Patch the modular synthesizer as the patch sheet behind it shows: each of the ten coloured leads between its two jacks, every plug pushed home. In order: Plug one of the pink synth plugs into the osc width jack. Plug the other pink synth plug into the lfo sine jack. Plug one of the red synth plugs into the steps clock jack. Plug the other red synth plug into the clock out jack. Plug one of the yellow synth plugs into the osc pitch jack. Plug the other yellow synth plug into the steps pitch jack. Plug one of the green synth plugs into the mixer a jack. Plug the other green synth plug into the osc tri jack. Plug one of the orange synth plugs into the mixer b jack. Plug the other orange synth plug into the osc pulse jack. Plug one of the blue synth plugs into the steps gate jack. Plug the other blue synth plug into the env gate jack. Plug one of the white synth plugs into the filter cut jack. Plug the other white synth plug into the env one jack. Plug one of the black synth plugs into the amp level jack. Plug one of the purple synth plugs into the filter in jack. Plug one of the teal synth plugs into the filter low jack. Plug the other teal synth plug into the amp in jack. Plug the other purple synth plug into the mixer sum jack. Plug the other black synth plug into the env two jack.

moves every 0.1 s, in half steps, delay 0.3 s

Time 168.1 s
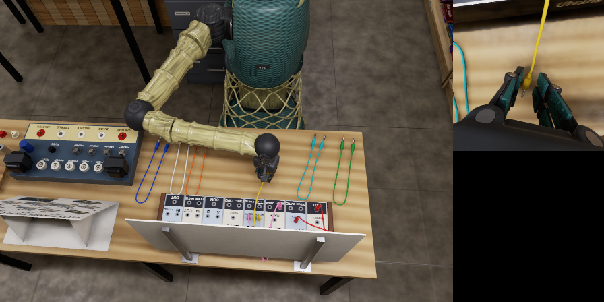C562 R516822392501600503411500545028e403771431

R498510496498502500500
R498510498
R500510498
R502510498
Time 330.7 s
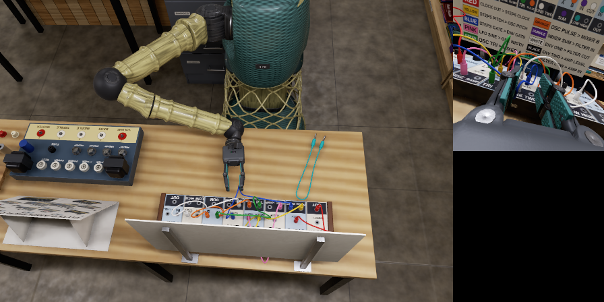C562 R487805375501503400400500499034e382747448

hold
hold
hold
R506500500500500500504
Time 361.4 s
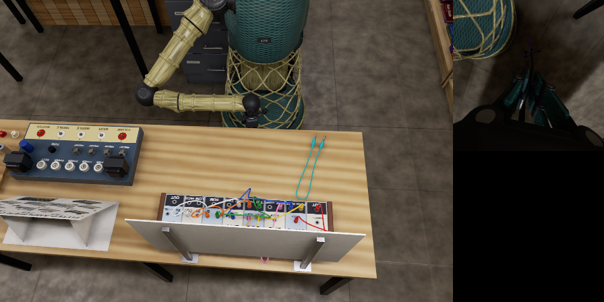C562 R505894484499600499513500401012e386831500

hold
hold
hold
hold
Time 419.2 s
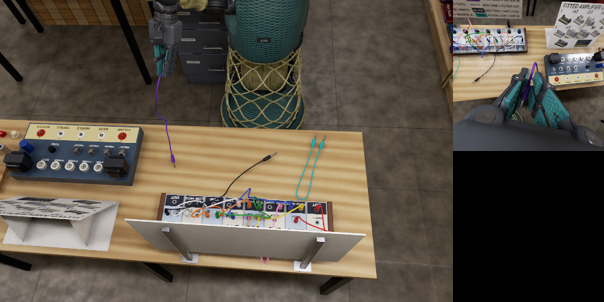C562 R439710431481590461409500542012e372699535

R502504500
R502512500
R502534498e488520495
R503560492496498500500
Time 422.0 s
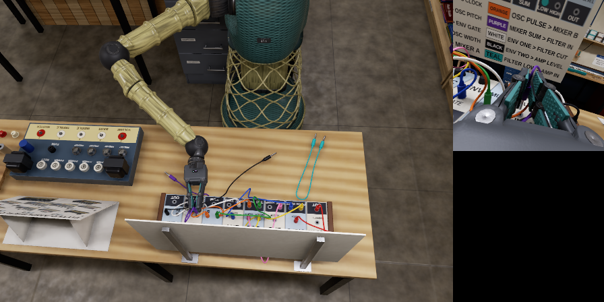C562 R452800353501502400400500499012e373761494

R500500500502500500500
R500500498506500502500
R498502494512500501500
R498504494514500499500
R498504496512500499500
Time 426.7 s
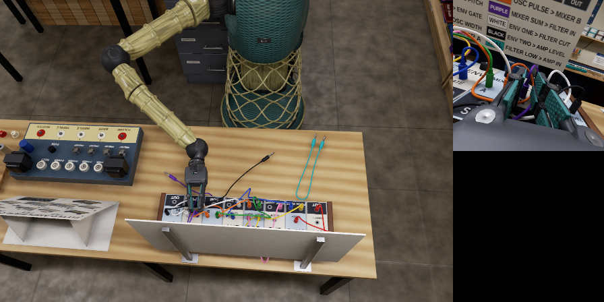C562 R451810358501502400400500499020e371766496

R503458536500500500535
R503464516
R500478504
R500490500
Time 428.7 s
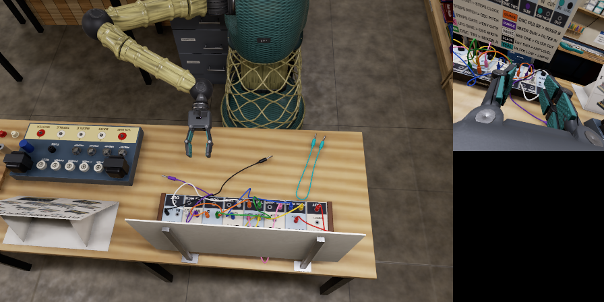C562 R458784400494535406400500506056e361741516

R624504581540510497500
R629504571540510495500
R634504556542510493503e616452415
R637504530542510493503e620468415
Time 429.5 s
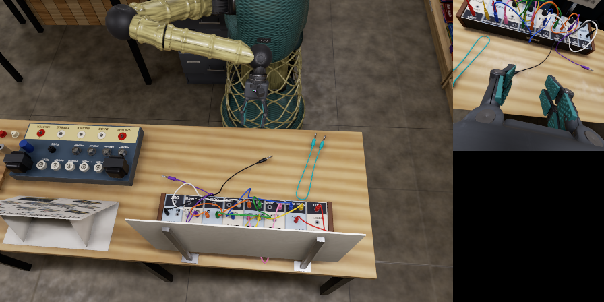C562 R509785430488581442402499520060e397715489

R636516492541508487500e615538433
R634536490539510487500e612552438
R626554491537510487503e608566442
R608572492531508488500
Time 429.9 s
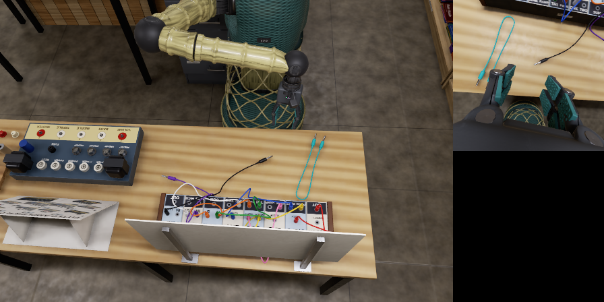C562 R538786428491595471404499526060e424716473

R584586494523506488500
R550592496514504493500
R522590496506502496500
R508578497
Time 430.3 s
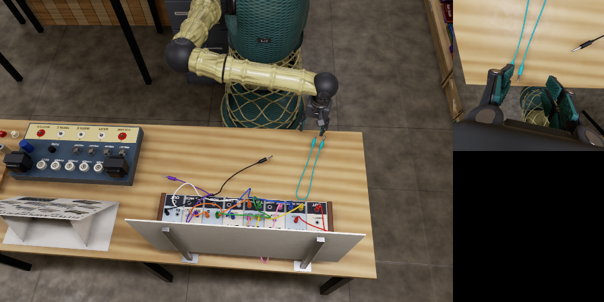C562 R563799427498600498405499533063e447729461

R502564500
R500538500
R500518500500500500500
R500506500
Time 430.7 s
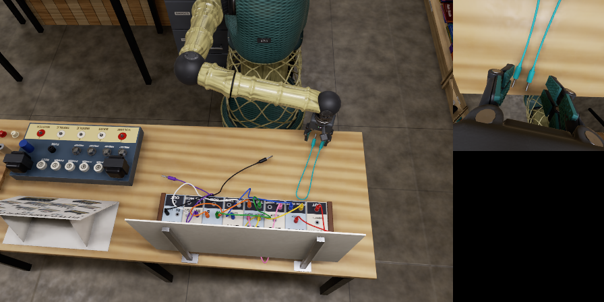C562 R568817427500600502406499534063e453740456

hold
hold
hold
hold
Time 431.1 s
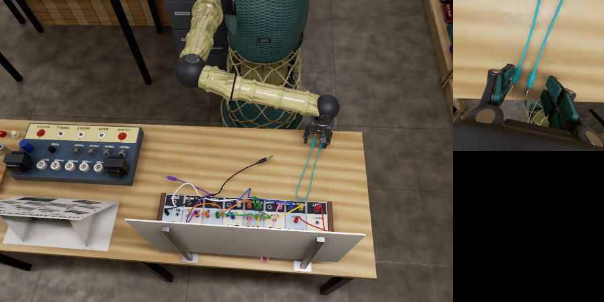C562 R568821427500600503406499534063e453743456

Re498508498
R498500498
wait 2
R500500502
hold
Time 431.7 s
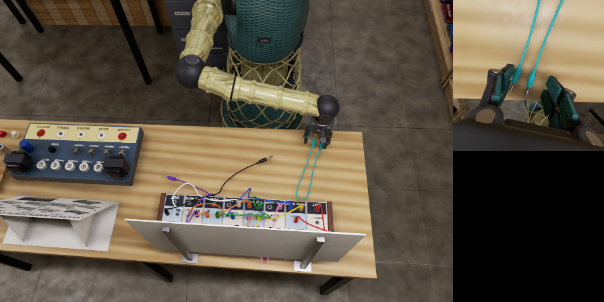C562 R568821427500600502406500534063e453744455

R500500500500500500465
R498502498
R494504496
R492506497
R492506497500502500500
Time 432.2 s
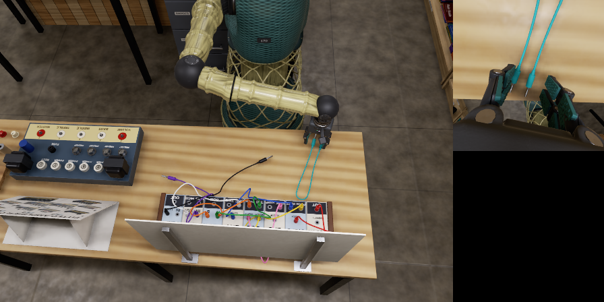C562 R568821426500600502406500534051e453744455

R492508497
R492508497
R494508496
R494508496
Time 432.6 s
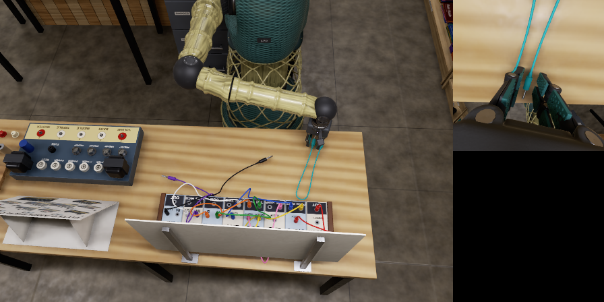C562 R566822426500600502406500535028e452745455

R496508496
R496510498
R498510498
R500510500
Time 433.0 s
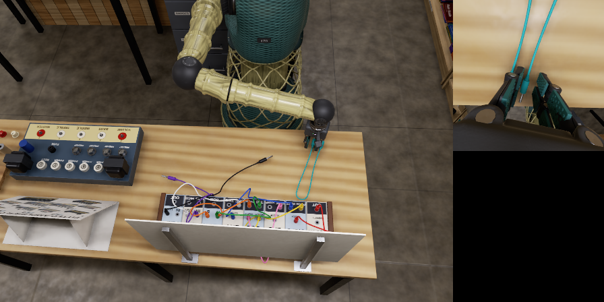C562 R564824425500600503406499534028e450746455

R500510500
R500510500
R500510500
R500510500
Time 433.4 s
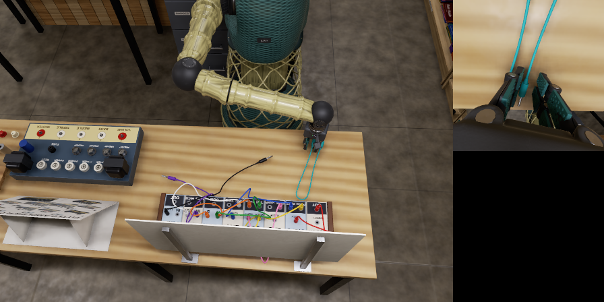C562 R564826424500600503406500534028e450747455

R500500500
hold
hold
hold
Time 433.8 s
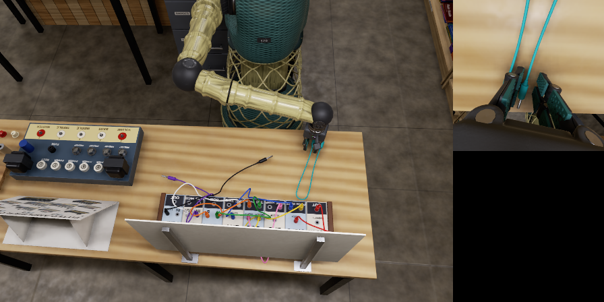C562 R564827424500600502406500534028e450747455

hold
hold
R500500502500500500472
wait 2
R500500500500502500500
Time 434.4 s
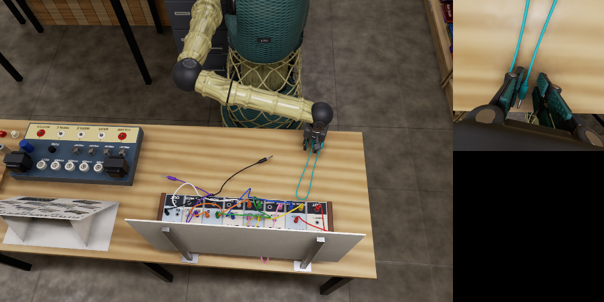C562 R564827424500600502406500534028e450747455

hold
hold
R500492500
R500482500
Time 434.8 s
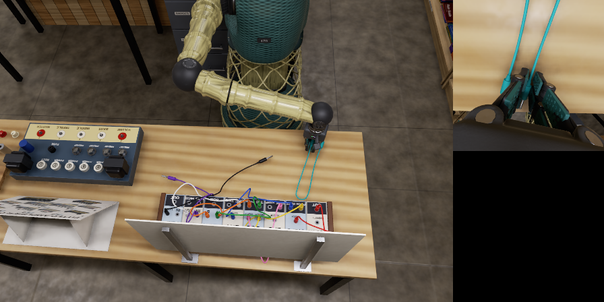C562 R564827424501600502406500535012e450747455

R502456500
R502426502
R504398504496500500500
R507382508494500502500e505434518
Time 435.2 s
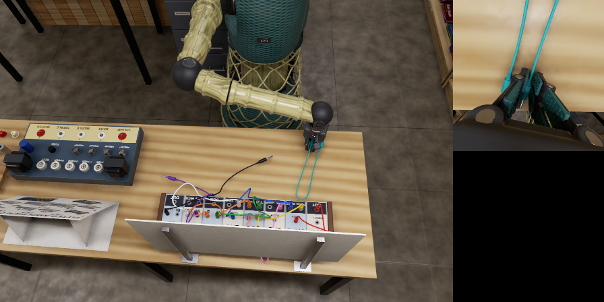C562 R564826424501600502406500535012e450746455

R515372513488500505500e516424521
R521372518484500507500e526414526
R526370522481500509500e532408532
R528370524479500510500e537408537
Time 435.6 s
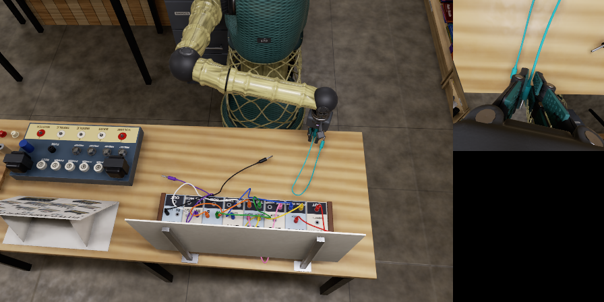C562 R565805425500600500406500535012e450735458

R528370524477500510500e539408541
R528372524477500510500e539412545
R530370524477500508500e540414549
R528372524478500508500e540420551
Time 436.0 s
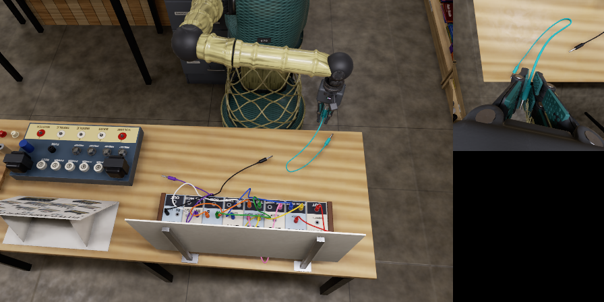C562 R570777429495599486406500535012e456715465

R526372522480500507500e540426551
R521372518482500507500e538432551
R515376515486500505500e532442548
R509382509492500503500e525454542
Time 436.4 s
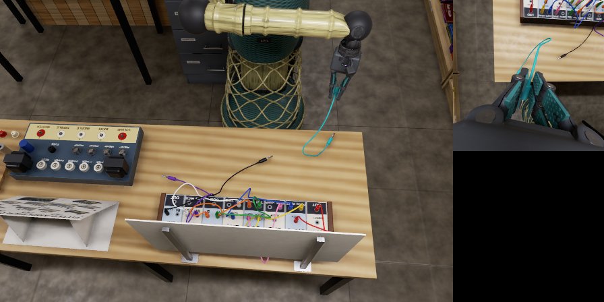C562 R576749434489594469406500535012e465697476

R504398504496500502500e523456540
R502412500e522448551
R502422500e517456547
R500430502e516470533
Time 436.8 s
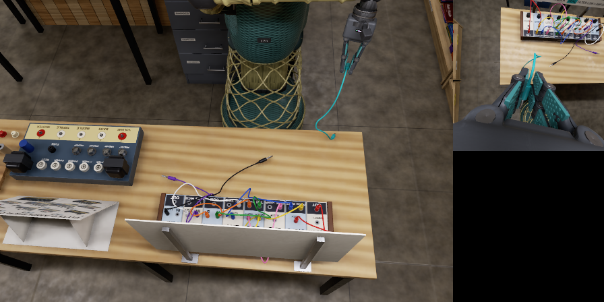C562 R579721438485591460406500535012e471684486

R498440498e514472533
R498446498e515466541
R494458502e506476532
R484472501
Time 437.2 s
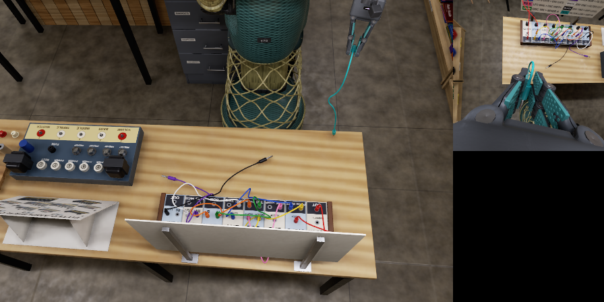C562 R580704438485590460406500535012e476676495

R470488498
R460498497
R452500502
R442498504
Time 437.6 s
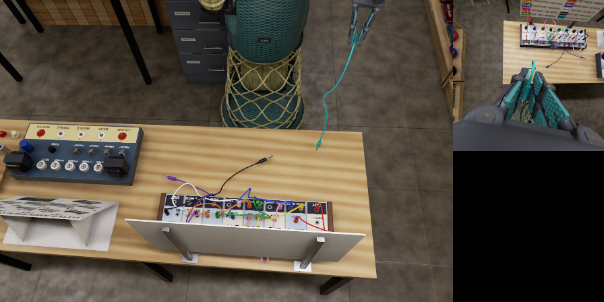C562 R578694438485590460406500535012e477671501

R430498503
R420500502
R410500501
R404500501
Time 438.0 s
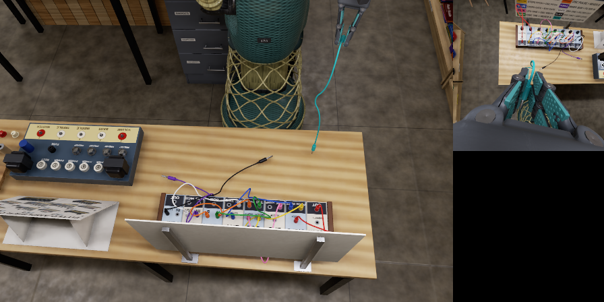C562 R568694438485590459406500535012e466670502

R396498502e405512511
R388498502
R380498503
R374498503
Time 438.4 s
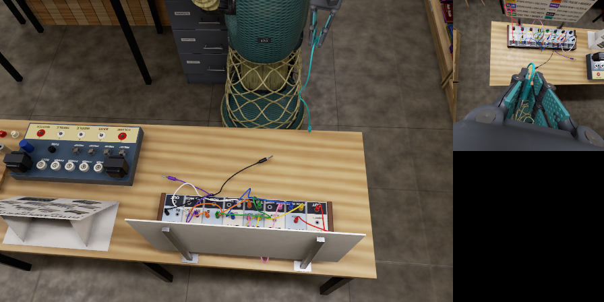C562 R549694438485590459406500535012e448670504

R372498503e392528528
R372498503e399518547
R372500501e408508563
R378496505
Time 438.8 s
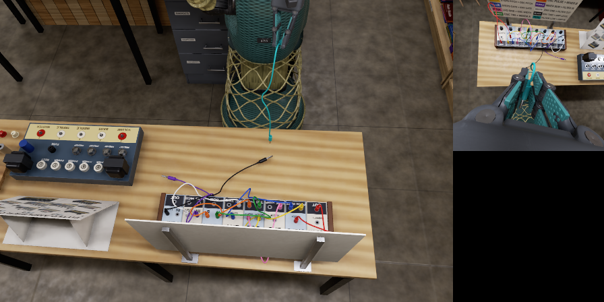C562 R523694439485590459406500535012e425674509

R388498504
R398500499
R410500501
R420496504
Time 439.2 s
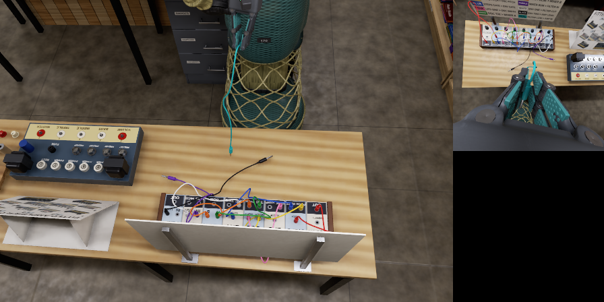C562 R495694439485590460406500535012e404678520

R432498503
R440502500e463526517
R450514500e465528511
R460528499
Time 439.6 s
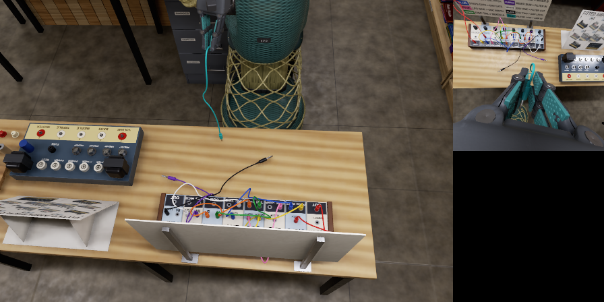C562 R474694440485590460406500535012e390684527

R468554500
R476572502
R484562501
R492536501
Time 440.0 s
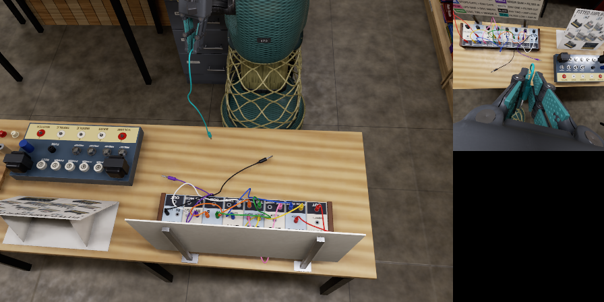C562 R462697440485590460406500535012e382690530

R498516500500500500500
hold
hold
hold
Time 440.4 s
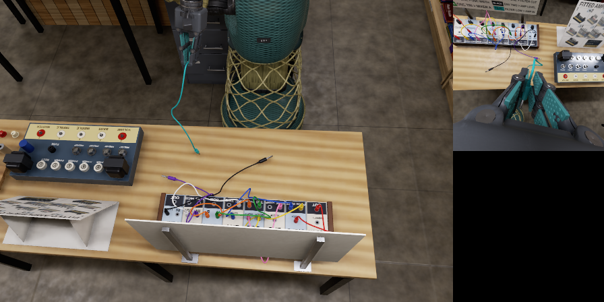C562 R458710440485590460406500535012e376696532

hold
hold
hold
hold
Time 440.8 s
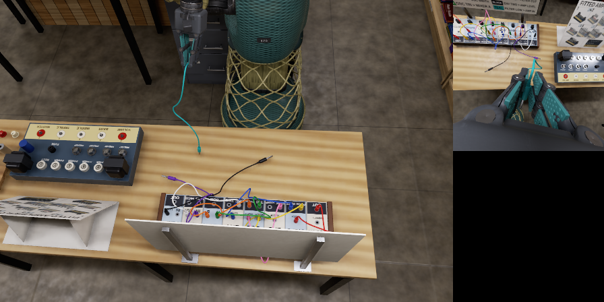C562 R458711440485590460406500535012e376696532

hold
hold
hold
hold
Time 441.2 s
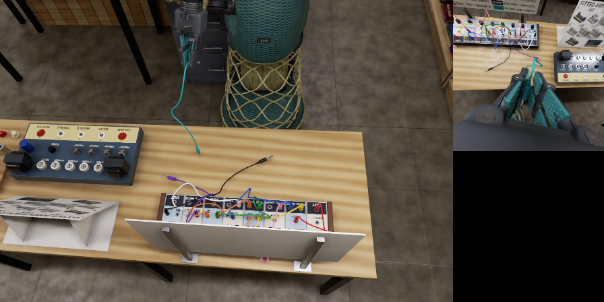C562 R458711440485590460406500535012e376696532

hold
hold
hold
hold
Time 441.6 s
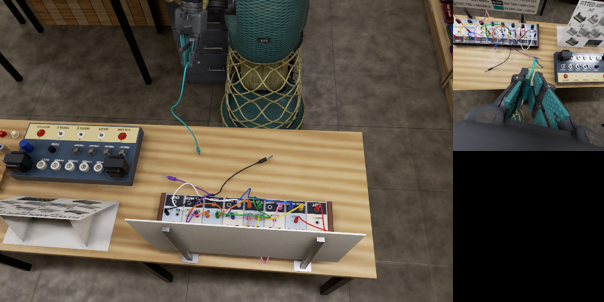C562 R458711440485590460406500535012e376696532

hold
R502506502
R502516500
R500544496498500500500
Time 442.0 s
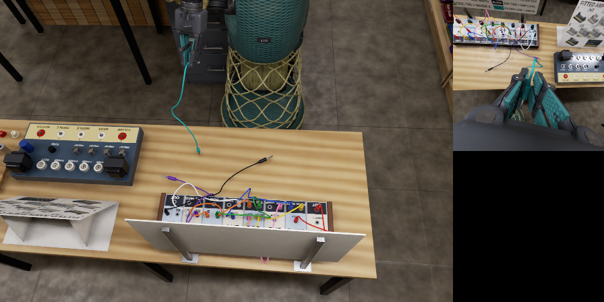C562 R458711440485590460406500535012e376696532

R499572488496498500500e479534493
R497596464486494505500e475544486
R495608438475490508500e475548482
R496608414465488511500e476552478
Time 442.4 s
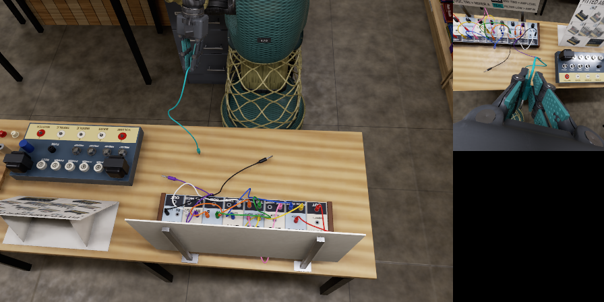C562 R458718439484590459406500535012e375698532

R493604398459486511500
R492600390455484511500
R494598388451482510500
R496594390451482510500
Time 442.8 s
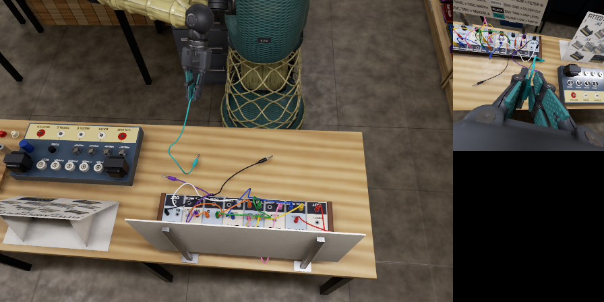C562 R457740424482579441404500529012e370708527

R494592394452484507500e485580459
R494590396454484505500e487590455
R493590398454484505500
R493586402454484503500
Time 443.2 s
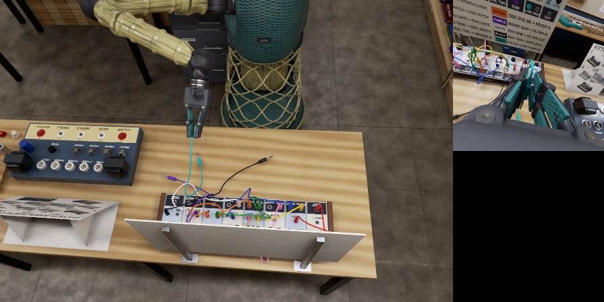C562 R455762400486553417401500517012e367720520

R495586406456484503500
R494584414460486503500
R495578432466490500500
R497568454476492500500
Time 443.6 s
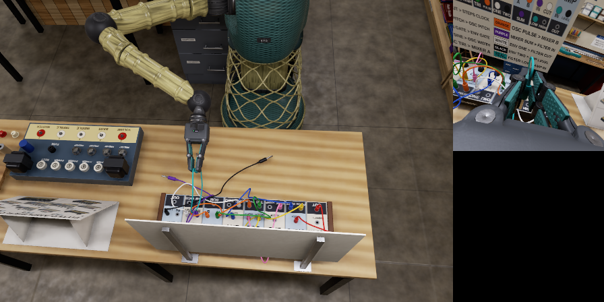C562 R454781378494524403400500506012e366739509

R498552478
R500536494
R502520500498500500500
R502510500
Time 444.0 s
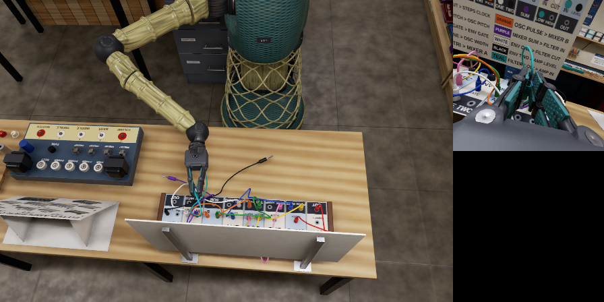C562 R453797365501504400400500499012e367758501

hold
hold
hold
hold
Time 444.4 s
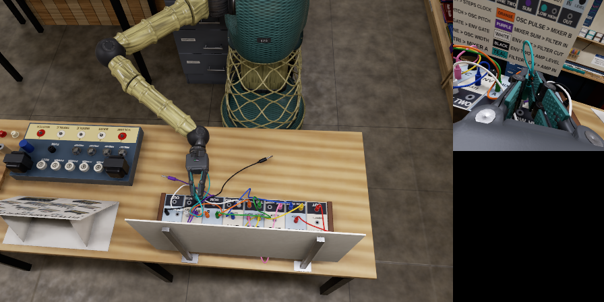C562 R453802365501502400400500499012e368762500

hold
R498500500
R496500500
R498502500
R500504500
R500506500
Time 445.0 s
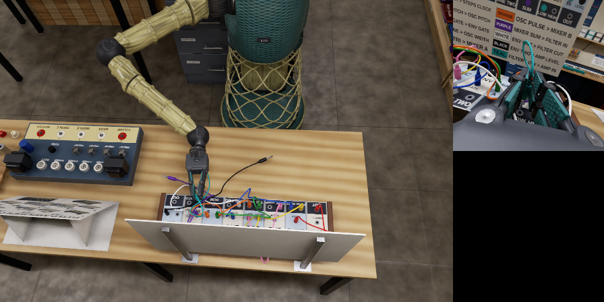C562 R453801365501503400400500499012e368762500

R500508500
R500510500
R502510500
R502510500
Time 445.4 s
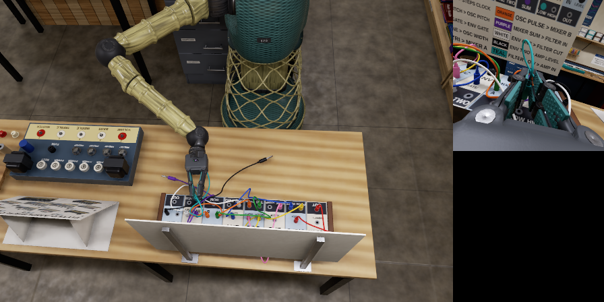C562 R452802365501503400400500499012e368763500

R502510502
R500512502
R500512500
hold
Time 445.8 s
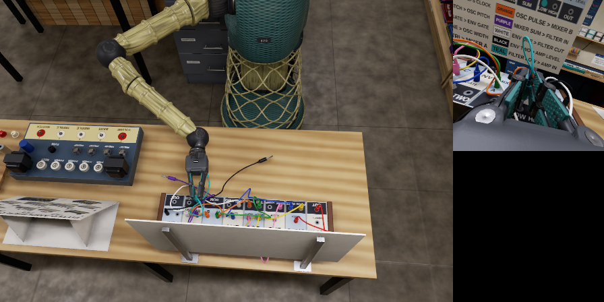C562 R452805365501502400400500499012e368764500

R500502500
hold
hold
hold
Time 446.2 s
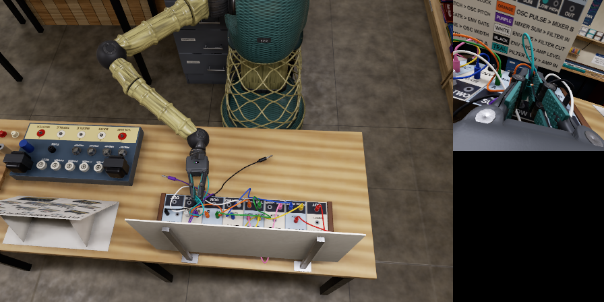C562 R452807365501502400400500499012e368765499

R500504500
R500508500
R500512500
R500514500
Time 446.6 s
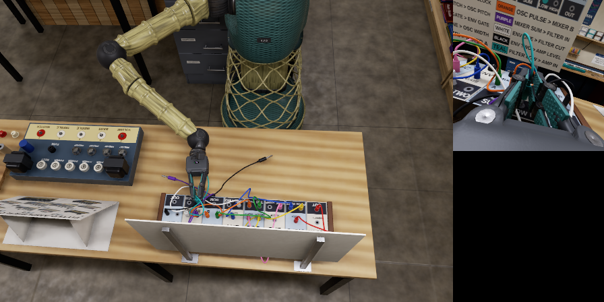C562 R452807365501502400400500499012e368765499

R500514500
R500514500
R500518500
R500522498
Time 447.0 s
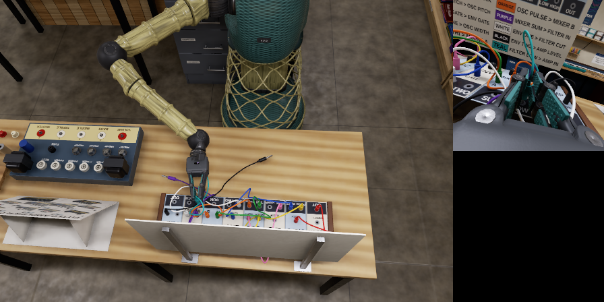C562 R452808365501502400400500499012e368766499

R500524498
R500526498
R500522498
R500526498
